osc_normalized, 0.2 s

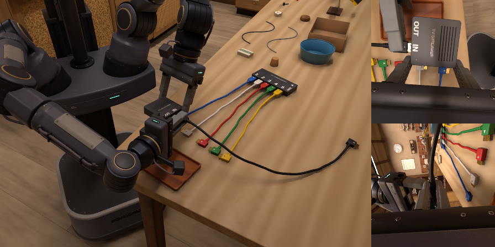R 525 158 108, -53 84 -8, 5 -7 -100, 10. L 457 165 108, 16 -35 -92, -93 -37 -1, 74. Camera 1076 -88 616, -68 32 -66, 43 90 -1

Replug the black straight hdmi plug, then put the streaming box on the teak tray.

[-0.030, -0.010, -0.002, 0.000, 0.000, 0.007, 1.00, 0.017, 0.008, 0.006, 0.000, -0.016, 0.013, 0.00]
